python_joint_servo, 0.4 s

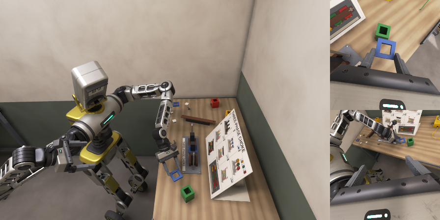R joints 94 109 -45 127 -30 79 -16, 246 -263 395, 38 72 -58, 83 -54 -13, 110. L joints 102 19 -113 101 -118 45 63, 511 -36 116, 51 -37 -78, -58 -81 1, 53. Torso joints 418. Base. Camera 779 -536 988, -38 68 -63, 90 43 -8
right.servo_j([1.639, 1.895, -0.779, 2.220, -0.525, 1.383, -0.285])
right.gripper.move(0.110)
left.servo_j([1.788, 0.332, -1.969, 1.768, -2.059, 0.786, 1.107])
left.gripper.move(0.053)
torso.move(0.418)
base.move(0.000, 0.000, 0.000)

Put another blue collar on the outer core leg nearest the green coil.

right.servo_j([1.638, 1.900, -0.785, 2.224, -0.525, 1.379, -0.291])
left.servo_j([1.926, 0.356, -1.921, 1.819, -2.001, 1.132, 1.489])
left.gripper.move(0.043)
torso.move(0.420)
